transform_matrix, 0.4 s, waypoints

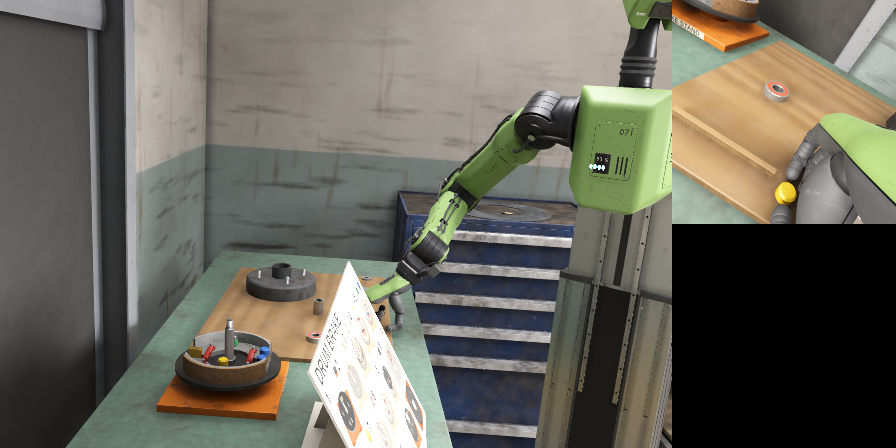R 317 -385 827, 10 9 -99, 67 -75 0, 16, tips 17 25 106, 17 68 108, 7 43 74, -10 40 66. Base. Camera 1432 374 1380, -76 -61 -22, -64 77 6
matrix: 0.740 0.665 0.101 0.317 0.659 -0.747 0.092 -0.385 0.137 -0.001 -0.991 0.827; gripper: 0.016; thumb: 0.017 0.025 0.106; index: 0.017 0.068 0.108; middle: 0.007 0.043 0.074; ring: -0.010 0.040 0.066
base: 0.000 0.000 0.000

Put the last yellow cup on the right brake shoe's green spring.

matrix: 0.735 0.671 0.101 0.317 0.664 -0.742 0.094 -0.385 0.138 -0.002 -0.990 0.826; gripper: 0.010; thumb: 0.018 0.029 0.107; index: 0.017 0.064 0.108; middle: 0.007 0.043 0.075
base: 0.000 0.000 -0.001
